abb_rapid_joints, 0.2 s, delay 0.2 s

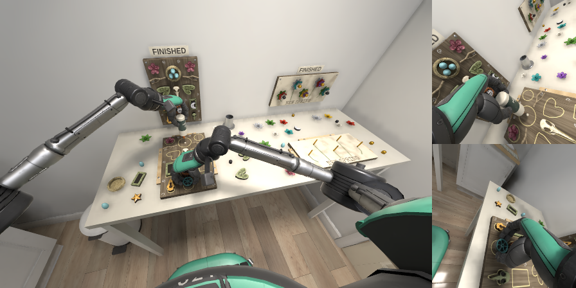R joints 46 36 -60 116 60 -66 -6, 380 20 47, -1 1 -100, 31 95 1, 31, tips 14 24 125, 24 69 125, 6 70 125, -10 41 60, -22 40 55. L joints 66 30 -59 88 57 -57 10, 600 19 145, 14 -12 -98, -75 64 -19, 28, tips 15 -25 124, 24 -68 125, 6 -68 125, -10 -43 56, -22 -42 51. Torso joints 301. Base. Head -12 42. Camera 112 -17 498, 68 -15 -72, -21 -98 1
T_ROB_R: MoveAbsJ [46.1,35.9,-60.4,116.0,59.6,-65.8,-6.1], vmax, fine, tool0;
T_ROB_R: g_MoveTo 31.1;
T_ROB_R: Set_thumb [14.3,23.6,124.5];
T_ROB_R: Set_index [23.7,69.2,125.0];
T_ROB_R: Set_middle [6.3,70.1,125.4];
T_ROB_R: Set_ring [-9.9,41.0,60.5];
T_ROB_R: Set_little [-21.7,40.5,55.2];
T_ROB_L: MoveAbsJ [66.0,29.8,-59.1,88.3,57.3,-56.8,9.8], vmax, fine, tool0;
T_ROB_L: g_MoveTo 27.9;
T_ROB_L: Set_thumb [14.9,-25.3,124.1];
T_ROB_L: Set_index [24.2,-68.0,125.1];
T_ROB_L: Set_middle [6.4,-68.4,125.2];
T_ROB_L: Set_ring [-9.9,-42.9,55.5];
T_ROB_L: Set_little [-21.7,-41.7,51.0];
Set_torso [301.0];
Set_base [0.0,0.0,0.0];
Set_head [-12.0,42.1];

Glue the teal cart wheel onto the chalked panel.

T_ROB_R: MoveAbsJ [45.0,36.0,-61.0,115.2,58.7,-64.3,-6.9], vmax, fine, tool0;
T_ROB_R: g_MoveTo 16.3;
T_ROB_R: Set_thumb [14.3,26.1,124.0];
T_ROB_R: Set_index [23.7,68.1,124.8];
T_ROB_R: Set_middle [6.3,68.1,124.9];
T_ROB_R: Set_ring [-9.9,41.1,60.2];
T_ROB_R: Set_little [-21.3,39.9,55.6];
T_ROB_L: MoveAbsJ [66.0,29.8,-59.1,88.4,57.3,-56.8,9.9], vmax, fine, tool0;
T_ROB_L: g_MoveTo 12.9;
T_ROB_L: Set_thumb [14.9,-34.2,122.2];
T_ROB_L: Set_index [23.1,-64.8,124.8];
T_ROB_L: Set_middle [6.3,-64.0,123.7];
T_ROB_L: Set_ring [-10.0,-43.2,55.1];
T_ROB_L: Set_little [-21.1,-40.8,51.8];
Set_base [-0.1,0.0,0.0];
Set_head [-12.0,42.0];
